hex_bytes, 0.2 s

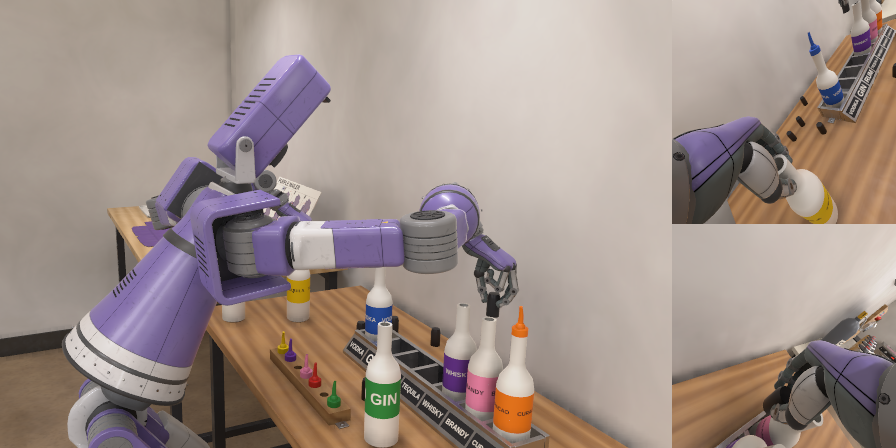R 340 430 1235, 0 100 0, 85 0 -53, 18, tips 15 27 124, 24 60 125, 6 61 125, -10 43 56. L -103 473 1775, 0 100 0, -100 0 6, 20, tips 15 -30 124, 23 -64 126, 6 -65 125, -10 -43 55. Base. Camera 703, 0 22 98, 100 -2 0

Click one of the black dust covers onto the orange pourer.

68E8CD6827FA809668F6C800800800800800800800800800800800800800800800800800800F2D800800800800800800800800800800800800800800800
